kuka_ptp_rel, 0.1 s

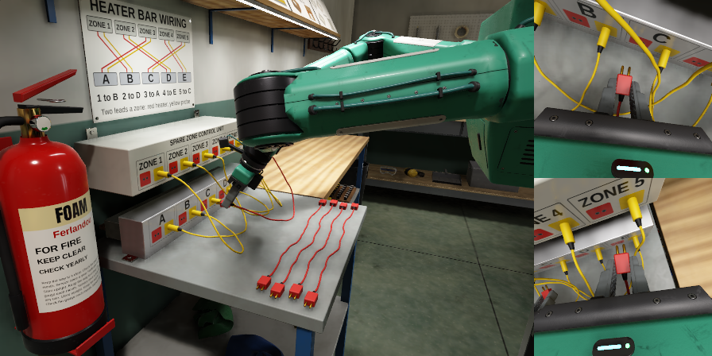R joints 101 34 -116 96 -115 61 -99, 715 -194 186, 50 -8 -86, -16 -99 0, 20. L joints 80 15 -103 83 50 -70 89, 699 22 73, 49 8 -87, 15 -99 0, 20. Torso joints 677. Base. Camera 272 812 424, 35 -89 -30, -93 -38 3

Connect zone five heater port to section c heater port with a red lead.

R: PTP_REL {A1 -0.25, A2 -0.04, A3 0.16, A4 -1.16, A5 0.92, A6 -1.48, A7 -3.58}
R: GRIP(0.0)
L: PTP_REL {A1 -0.48, A2 -0.31, A3 -0.13, A4 -1.45, A5 0.11, A6 2.17, A7 -2.89}
L: GRIP(0.4)
